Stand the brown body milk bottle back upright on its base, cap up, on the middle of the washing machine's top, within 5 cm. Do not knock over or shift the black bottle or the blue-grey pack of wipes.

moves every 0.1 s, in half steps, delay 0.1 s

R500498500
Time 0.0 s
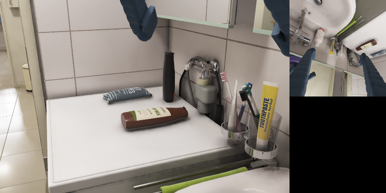C520 R526513351544565562418500558190e408366302

R499502506498496498500
R499506518493490497500
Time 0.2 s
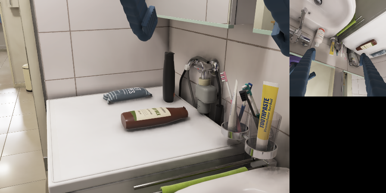C520 R526513351543565562418500557190e409366302

R497512531487482496500
R497516541485476497496
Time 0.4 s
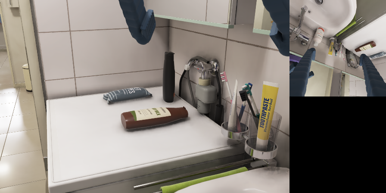C520 R526515354540567562414504551190e410366303

R494522548483474495500
R495524552482472493497
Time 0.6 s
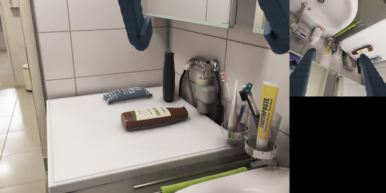C520 R526517359536571561410509543186e412366303

R491524554482468491500
R494524556482468491495
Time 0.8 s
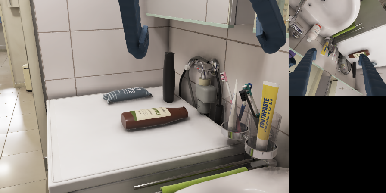C520 R525520365531574559406514531183e415366304

R494524556484468491500
R492522558484468491494
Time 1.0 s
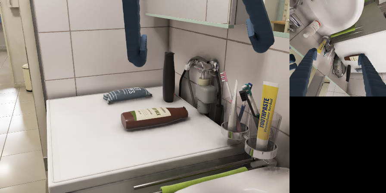C520 R524523372526578557404519518178e418366306

R494524556486468490500
R492524558486468490494
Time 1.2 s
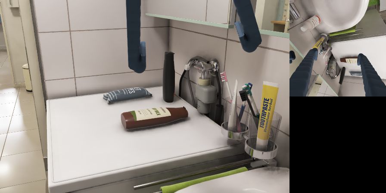C520 R523526378522580555403523505172e421367308

R490524559488468490500
R490522561488468488494
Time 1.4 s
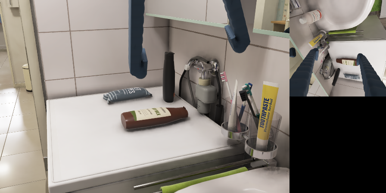C520 R522529385519583553404527492166e425368311

R492524558488468488500
R490524559488466490493
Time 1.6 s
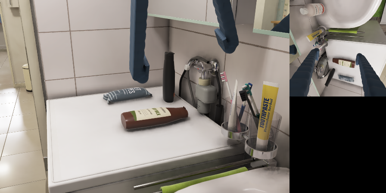C520 R521532391516585550407530479160e428369314

R492524560488466490500
R492526560490466490494
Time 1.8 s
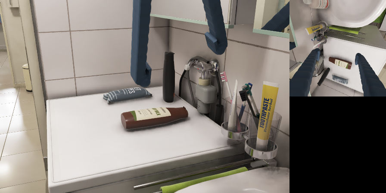C520 R520535397513587547412532465153e432370318

R490526561490466490500
R492526558490468490494
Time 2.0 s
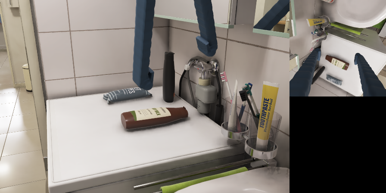C520 R519538404511589544418534453147e436371323

R490526559490468490500
R490524561490466492494
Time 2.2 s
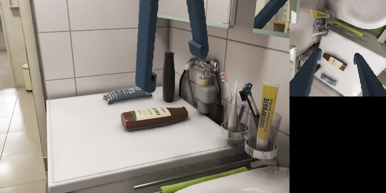C520 R518541411509591541426534442141e439373327

R492528558490466492500
R492530558490466492496
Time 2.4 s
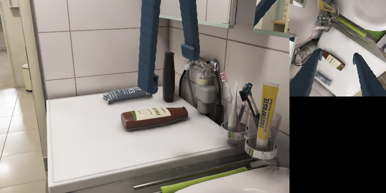C520 R517544417507592538435533431135e442375333

R492528558490466492500
R494528558490466492497
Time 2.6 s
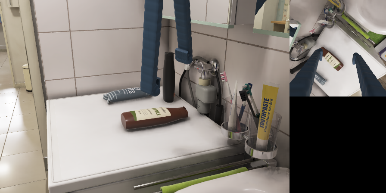C520 R516547424505594534446531422131e445377339

R494532556490466492500
R492530556490466492500
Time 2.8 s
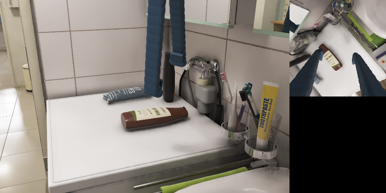C520 R515551430504595530458529414128e448380345

R492532556491466494500
R493534554491466494500
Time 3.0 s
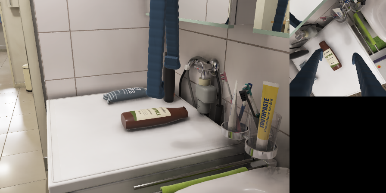C520 R515555436502596526470526408128e451384352

R493534554491466494500
R493534552489466494497
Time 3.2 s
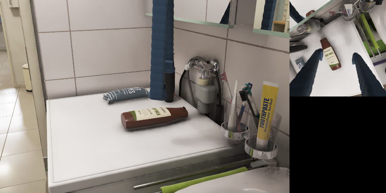C520 R514559442501597522483522404128e453387359

R495536552489466494500
R495536550489466494500
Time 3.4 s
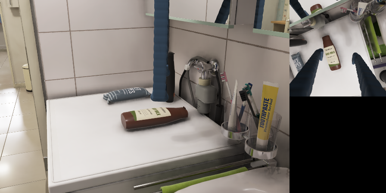C520 R513563447501599517496517402125e455392366

R496536547489466494500
R496538547487466494500
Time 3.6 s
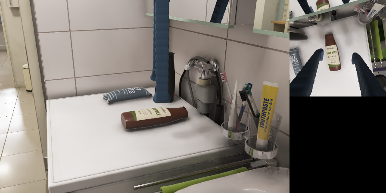C520 R512567453501599512509512401125e456397374

R498538543487470494500
R497534539489472496500
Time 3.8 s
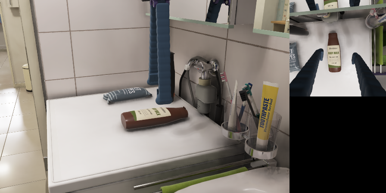C520 R512571458502600506521506402125e457403381

R499526529491478495500
R500520520493482497500
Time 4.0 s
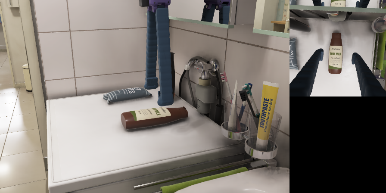C520 R512575461502600502530501405125e458407387

R499512514498490498500
hold
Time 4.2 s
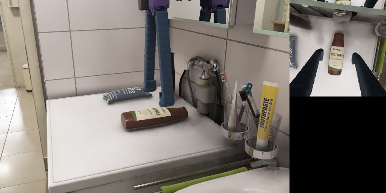C520 R511577463503600500534499406125e458409390

hold
hold
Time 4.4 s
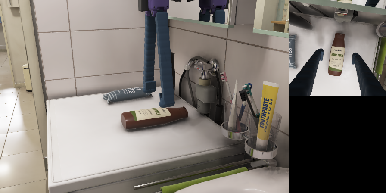C520 R511577463503600501534500406125e458409389

hold
hold
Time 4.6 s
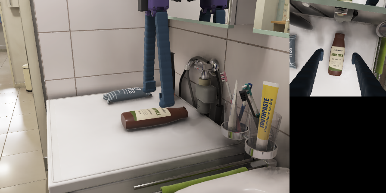C520 R511577463503600501534500406125e458409389

hold
R500496500
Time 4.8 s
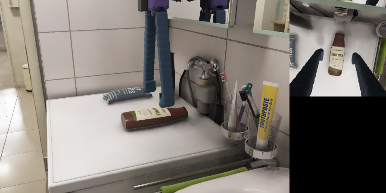C520 R511577463503600501534500406125e458409389

hold
hold
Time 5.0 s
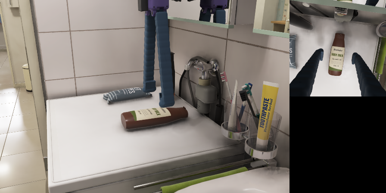C520 R511576463503600501534500406125e458409389

hold
R502514500
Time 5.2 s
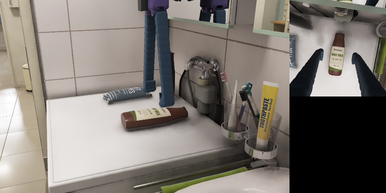C520 R511576463503600501534500406125e457409389

R504530501
R509546505
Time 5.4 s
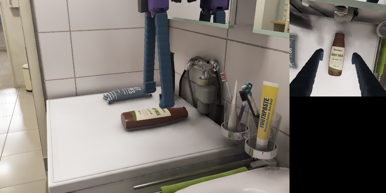C520 R512580463503600501534500406125e459411390

R509550505
R507550503
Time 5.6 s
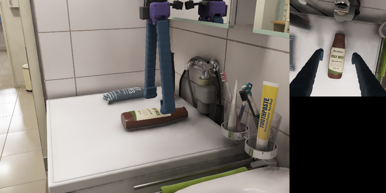C520 R513585464503600501534500406125e461414393

R505542503
R502530502502502498500
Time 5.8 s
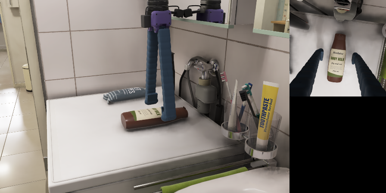C520 R513590464503600501534500406125e462417395

R502520500502502498460
R500510500500500500460
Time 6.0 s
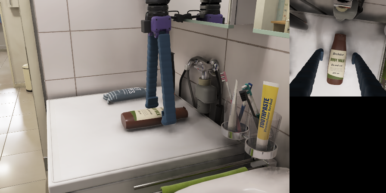C520 R514593464503600501533500406116e462418396

R500502500500500500460
R500498500500500500460
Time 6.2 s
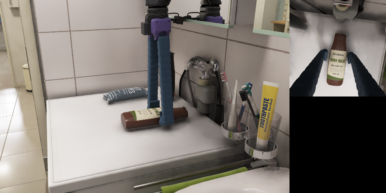C520 R514594464503600501533500406080e463418396

R500496498500500500460
R500496500500500500490
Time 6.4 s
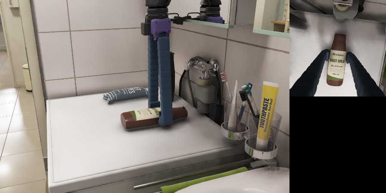C520 R514594464503600501533500406076e463418396

R500496500500500500490
R500496500500500500490
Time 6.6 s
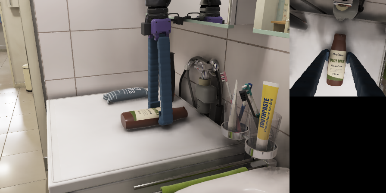C520 R514594464503600501533500406076e463418396

hold
hold
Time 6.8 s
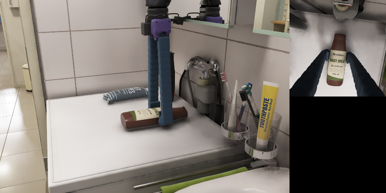C520 R514594464503600501533500406076e463419396

R498480500499502494500
R496462501498506486500
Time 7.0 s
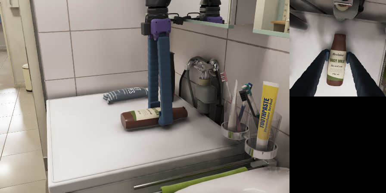C520 R514593464505600501533499405076e461417396

R490444500494508479500
R488440500492508475500
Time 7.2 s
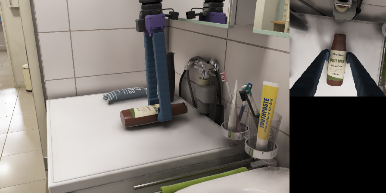C520 R513588465513599500530496405076e455413395

R484436501491508471500
R482436503492510469500
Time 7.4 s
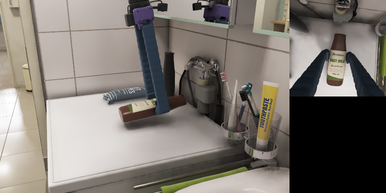C520 R511582465523597497526490404076e447409396

R480440503494510467500
R479448506494510467500
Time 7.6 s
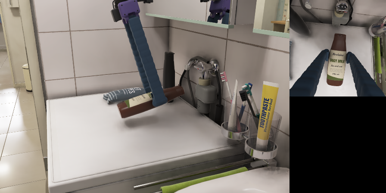C520 R509576465535593494521486403076e439406396

R477452508496510466500
R479454508498510466500
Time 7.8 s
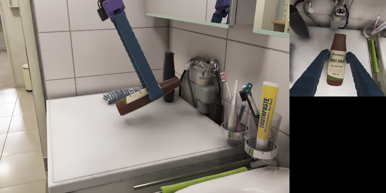C520 R506571466546588492516483403076e431405399

R479460508498508466500
R477466508498508466500
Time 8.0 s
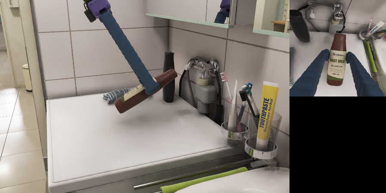C520 R504567467557581490510481402076e424406402

R475470510500508465500
R477472508502506465500
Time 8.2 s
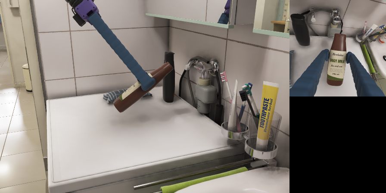C520 R501565468567573489505481402076e417409406

R477474508502506465500
R477478508502506465500
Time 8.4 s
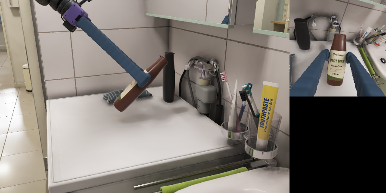C520 R499562469576564488500482402076e410413411

R477482508502506465500
R477486506502506465500
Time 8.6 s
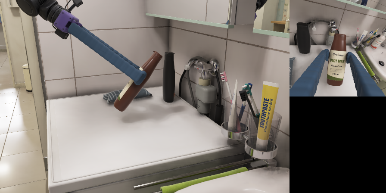C520 R496561470583554487495483402076e404419416

R479486506504506465500
R479490508504506465500
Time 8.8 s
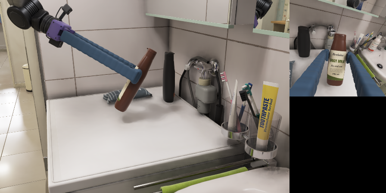C520 R494560470589542485491485402076e399427422

R479492508504504465500
R479496508504504465500
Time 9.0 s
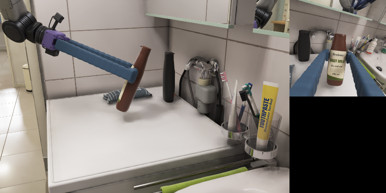C520 R492559471594531484487488402076e394437428

R481498505504504465500
R483500505504502465500
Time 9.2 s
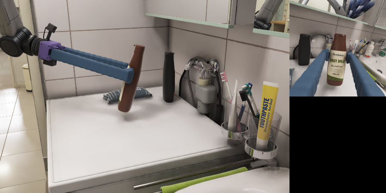C520 R489560472597519482483492402076e391448434

R484500503504502467500
R486502502505502473500
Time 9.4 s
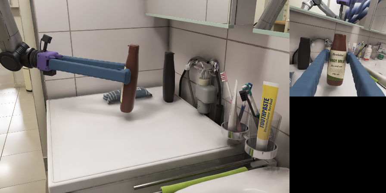C520 R488560472598506481481496402076e388459439

R492502501504500479500
R494500501501500486500
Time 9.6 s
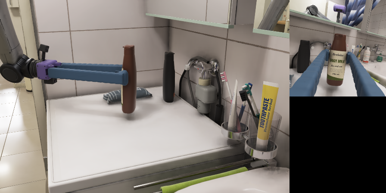C520 R487561473598499480480499402076e387467441

R498498498501500492500
hold
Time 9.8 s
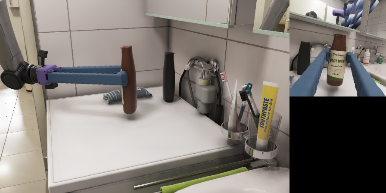C520 R486561473598495480480500402076e387471442

hold
hold
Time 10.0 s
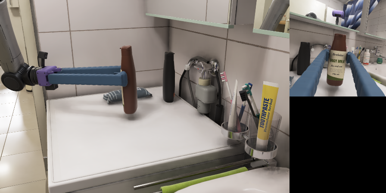C520 R486561473598495480480500402076e387471442

R500504498
R500512498
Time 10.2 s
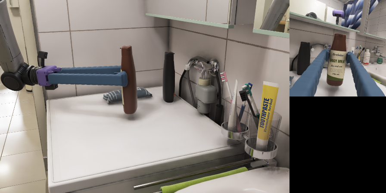C520 R486562473598496480480500402076e387471442

R500518498
R500518498
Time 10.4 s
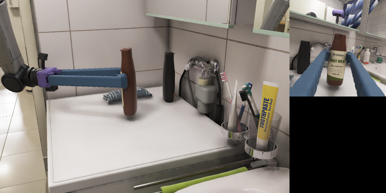C520 R486564473598495480480500402076e387473443

R500516498
R500512498
